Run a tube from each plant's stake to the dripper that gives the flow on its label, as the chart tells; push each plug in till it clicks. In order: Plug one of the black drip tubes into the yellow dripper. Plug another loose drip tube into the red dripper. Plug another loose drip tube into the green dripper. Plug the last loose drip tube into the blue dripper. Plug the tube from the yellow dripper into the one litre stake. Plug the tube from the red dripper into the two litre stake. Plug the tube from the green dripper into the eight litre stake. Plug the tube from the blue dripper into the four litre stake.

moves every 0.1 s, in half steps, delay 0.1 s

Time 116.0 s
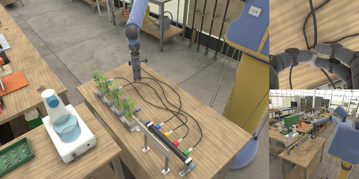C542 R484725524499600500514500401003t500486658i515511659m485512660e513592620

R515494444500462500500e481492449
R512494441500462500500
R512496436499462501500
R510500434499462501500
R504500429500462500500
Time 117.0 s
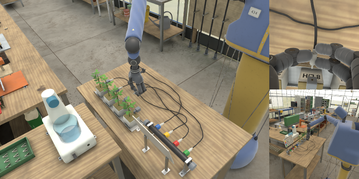C542 R481728487499600499568500426003t500486658i515511659m485512660e503591583

R485504484e497508479
R496500496
hold
hold
hold
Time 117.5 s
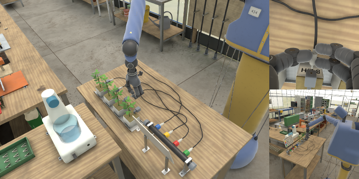C542 R479729485498600499567500426003t500486658i515511659m485512660e502591581

hold
R498496496503500497500
R495496493504500496500
R492496491504500496500
R494496492
R494496495
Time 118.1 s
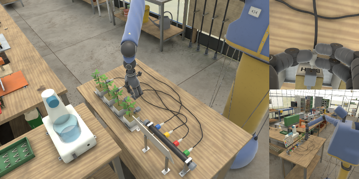C542 R477729483501600501567500426003t500486658i515511659m485512660e502591577

R497496495
R497496495
R497496495
hold
hold
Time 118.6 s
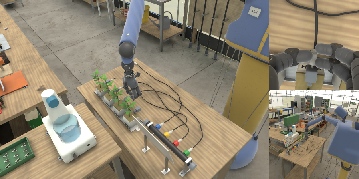C542 R476729482501600501567500426003t500486658i515511659m485512660e502591575

hold
R500496497t500517490i500487493m500485493
R498496496t500520487i500484491m500482490
R495496493t500521486i500483490
R491496489m500481489
R488494487i500482489
R486494485
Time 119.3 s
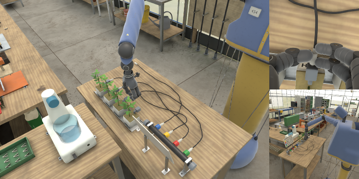C542 R475729482502600501567500426003t500486658i515511660m485512660e502592574

R484494485
R484494485
hold
R488494487
R492494491
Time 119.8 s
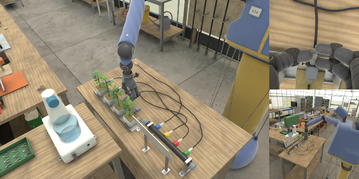C542 R474729481501600501568500426003t500486658i515511660m485512660e502592573

R498496496
R503496500
R507496501
R507496501
hold
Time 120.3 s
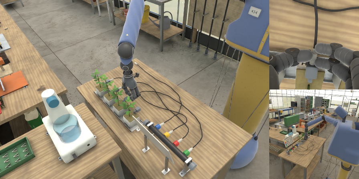C542 R474729481501600501568500426003t500486658i515510660m485512660e502592574

hold
Rt500519487i500485490m500483490
Rt500509493i500494495m500493495
Rt500497499i500506499m500504499
Rt500492501i500510500m500509500
Rt500492501i500510501m500509500
Ri500506501
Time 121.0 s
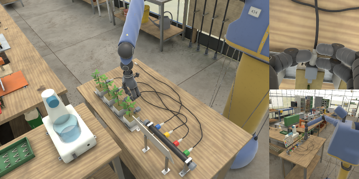C542 R475729481501600501567500426014t500481658i515517659m485517660e502592574

Rt500498500m500502500
hold
R507484504t500493500i500507500m500507500
R515460508t500490500i500510500m500510500e501476514
R527434518499502501500t500492500m500508500
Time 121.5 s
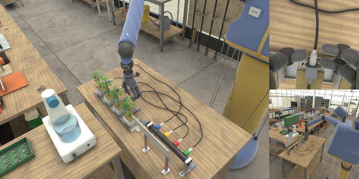C542 R476726482501600501567500426032t500472659i515526660m485526660e502590576

R540416527497508503500
R546418541496516507500
R543428554492522515500
R526446564490526520500
R506464569487526523500e526494603
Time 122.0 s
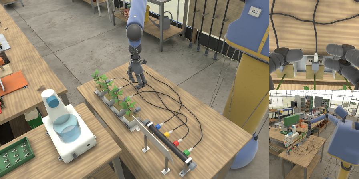C542 R484708492492600496558502418040t500468659i515531660m485530660e505582593

R488480567486526525500
R484490563486524525500
R480492562487524526500
R477494559486526528500
R475498561485526526500
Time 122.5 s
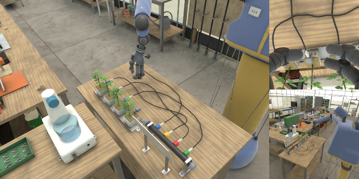C542 R478704511465593489534501406040t500468659i515531660m485530660e514585623

R478500564486526525500e536524577
R481498569486528522500e540518576
R485498575486530519500
R491498583485532514500
R497498588486534506500
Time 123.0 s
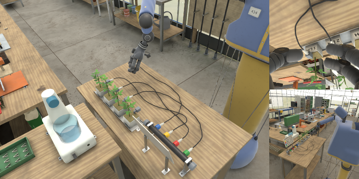C542 R472704531446583489509492401040t500468659i515531660m485530660e525590643

R504498589486536501500
R508496587486536498500
R515496586487536494500
R519496581489534488500e546502551
R521496575493532481500
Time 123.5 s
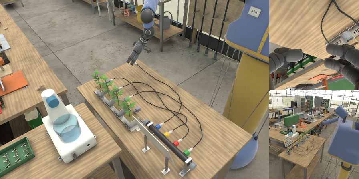C542 R474704554447585496476480405040t500468659i515531660m485530660e538594660

R518498570494530476500
R518502567494528473500
R518504564494526471500
R519508563495526469500
R516514563495526469500
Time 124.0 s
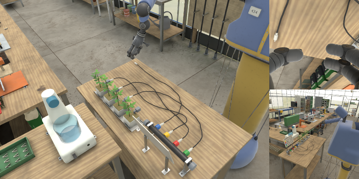C542 R479706572468595501449484416040t500468659i515531660m485530660e546595668

R514522563495524469500
R512528564495524469500
R511540566496526472500
R508552569496528475500
R508564569497524479500
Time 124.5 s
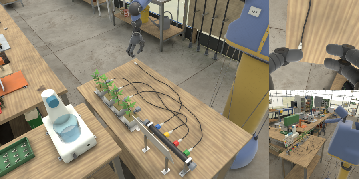C542 R482716590495600501427496431040t500468659i515531660m485530660e550596672

R506572562499518489500
R506568551500510497500
R503552535
R503532521
R503512508
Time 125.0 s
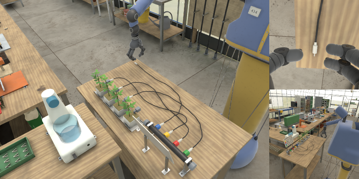C542 R482732602500600500422500438040t500468659i515531660m485530660e551598673

hold
hold
hold
hold
R499516499t500508500i500495500m500495500
R496534499500502500500
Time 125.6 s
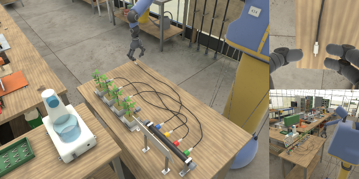C542 R482734602500600500422500438037t500470659i515530660m485529660e551598672

R493544499i500495500m500495500
R493544499i500495500m500495500
R497542500i500495500m500495500
R499534499t500501500
R500524500t500499500i500499500m500499500
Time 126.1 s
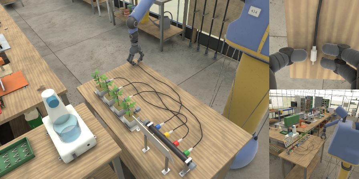C542 R480746601501600500421500438023t500476659i515522660m485521660e545600667

R501516501501502501500t500504498i500496499m500496499
R503508500t500501499i500499499m500499499
Rt500505498i500495498m500495498
Rt500500501i500501501m500502501
Rt500502501i500498501m500498501
Rt500503501i500497501m500497501
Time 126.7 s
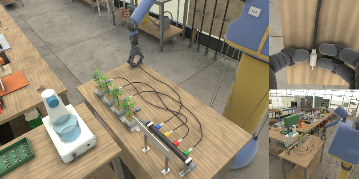C542 R480749601500600500421500439017t500479658i515519659m485519659e544600666

Rt500504501i500496501m500496501
R503498500t500504500i500496500m500496500
Rt500504500i500495500m500495500
Rt500501500i500495500m500495500
Rt500498500i500495500m500501500
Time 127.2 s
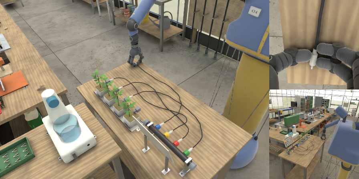C542 R480749601500600500421500439007t500484659i515513660m485513660e544600666

Ri500495500
Ri500495500
Rt500505498i500498498m500496498
Rt500509496i500495497m500492497
Rt500513493i500493495m500489495
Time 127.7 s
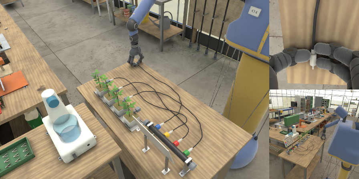C542 R480749601500600500421500439005t500484658i515510659m485513659e544600666

R503496500
R503490500t500511494i500492495
R503482500m500490496
R504474498i500491495
R504470498m500490495
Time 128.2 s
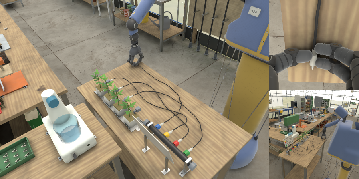C542 R480746602500600500421500439004t500485657i515510659m485513660e545600667

R503464500
R501464499
R503474497
hold
hold
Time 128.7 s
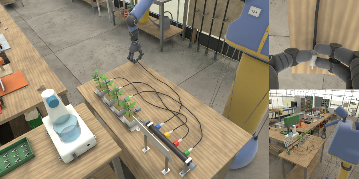C542 R480740601500600500421500439004t500485657i515510659m485513660e547599669

hold
R507480480500496500500
R512462457500492500500
R517450432500482500500
R522450415500474500500
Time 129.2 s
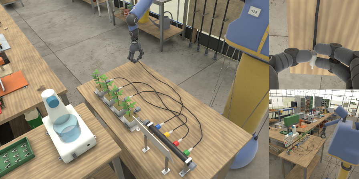C542 R481736596500600500423500436004t500485657i515510659m485513660e547599669

R524454401500468500500e461490463
R524464398500466500500e455488455
R524474398500462500500e452486449
R525484402499462499500
R524488404499462499500
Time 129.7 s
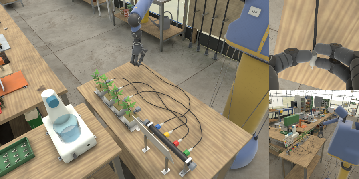C542 R487726567499600500450500414004t500485657i515510659m485513660e535595656

R524494406500462500500
R524496409499462501500
R523496411497462500500e457496440
R520494414499462501500e459492434
R520494414499462501500
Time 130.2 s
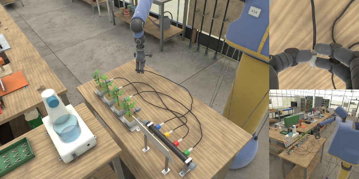C542 R492726546499600500479499402004t500485657i515510659m485513660e525595643

R522496412500462500500
R523496414500462500500
R522494409499462501500e464496423
R522494409499462501500e467494425
R523494408499462501500e468496418
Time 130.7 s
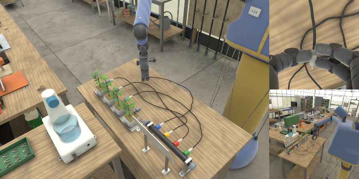C542 R498725520498600499518499402004t500485657i515510659m485513660e512593619

R524496406499460501500e471502415
R523494402499462501500e472494408
R524496398500462500500
R523494392499464501500
R523498390499466501500
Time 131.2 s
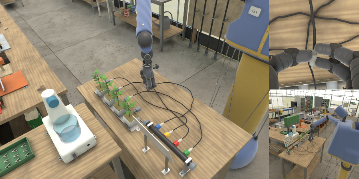C542 R504725493498600498551499414004t500485657i515510659m485513660e504592593

R515500390499472501500e485502393
R505502392499478501500
R489506402499488501500
R474514418
R467512441
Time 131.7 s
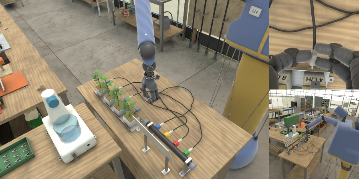C542 R503727469498600498564500423004t500485657i515510659m485513660e502592571

R471510463
R483504483
hold
hold
hold
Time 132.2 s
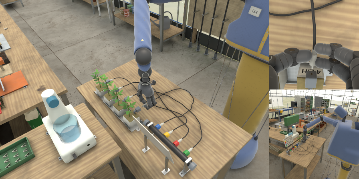C542 R498729461498600498564499423004t500485657i515510659m485513660e502595562

R503498500501500501500
hold
R500498497
R494498495501500501500e499498486
R491496492
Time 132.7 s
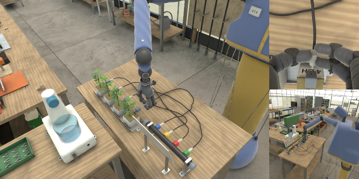C542 R497730461497600498564500423004t500485657i515510659m485513660e502595561

R491496492
R493496493
R495498493
R495496493
R497496495
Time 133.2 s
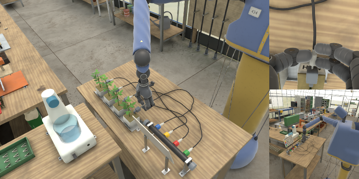C542 R495729459497600499564501423003t500485657i515510659m485513660e502594559

R498496496
hold
hold
R500496497t500513492i500489494m500488493
R497496495t500519488i500484491m500482490
R494496492t500520487i500483490m500482489
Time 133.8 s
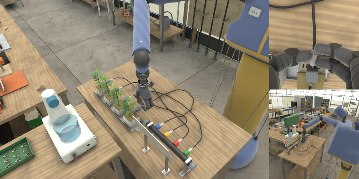C542 R494729459497600499564501423003t500485657i515509659m485513660e502594558

R491496489t500520487m500481489
R489494488t500520487
R485494487
R482494484i500483490
R485494484
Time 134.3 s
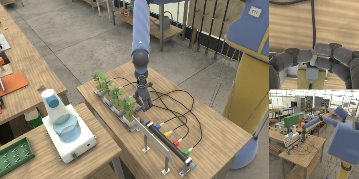C542 R493729457498600499564501424002t500486658i515509660m485512660e502595556

hold
hold
R491494492
R497496495
R501496499
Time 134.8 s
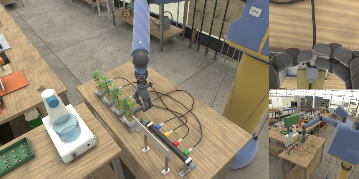C542 R493729457497600499565501424002t500486658i515509660m485512660e502595556

R504496501
R504496501
hold
R506496500
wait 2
Rt500514491i500489493m500487492
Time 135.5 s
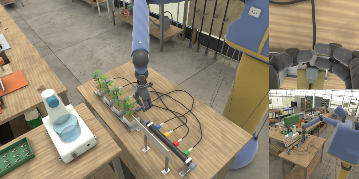C542 R493729457497600499564501423002t500486658i515509660m485512660e502595557

Rt500502497i500502498m500499497
Rt500493501i500510500m500507499
Rt500492502i500511501m500508500
Rt500492502i500510501m500508501
Rt500496501i500504501m500504501
Rt500499500i500501500m500501500
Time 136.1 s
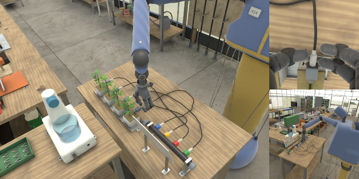C542 R493729458497600499564501423022t500477659i515521660m485521660e502595557

R503494500t500498500i500502500m500502500
R509476505t500490500i500511500m500511500
R519454512t500485504i500519509m500519509e500472516
R531438519495500509500t500484511i500518513m500518513
R540432525490500515500t500487512
R544436531484500521500t500493508i500506506m500506506
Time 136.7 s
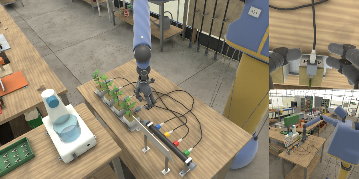C542 R497720461493600496564502423058t500460667i515541671m485541671e502588566

R543444530482500527500
R541454529480500528500e506482569
R538458526480500528500e507486565
R540460525480500528500e506498562
R540460525480500528500t500499500e506506556
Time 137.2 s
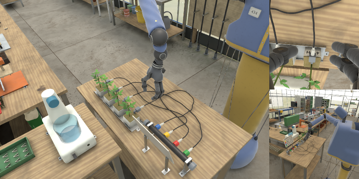C542 R505708467472594481564504423066t500456673i515545675m485545675e503583580

R540462527480500528500e506510551
R540462527479500530500e507514549
R539460529479500530500e505516545
R541460529480500528500e506518538
R540460527482500527500e503516530
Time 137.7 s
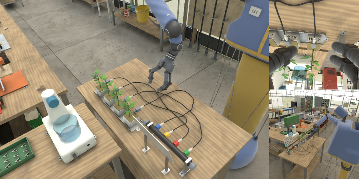C542 R515696475447576463563505422067t500455673i515544675m485545675e505585593

R538462526483500525500e501512520
R534466522487500521500e501510511
R529472518491500516500
R519482509
hold
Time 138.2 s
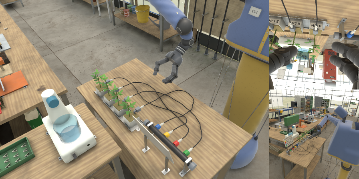C542 R523687481435561453562507422067t500455673i515544675m485544675e504586592

hold
R507496498
hold
hold
hold
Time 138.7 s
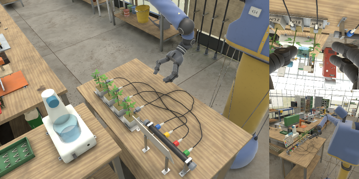C542 R523687481435560454562507422067t500455673i515544675m485544675e504585591

hold
hold
hold
hold
hold
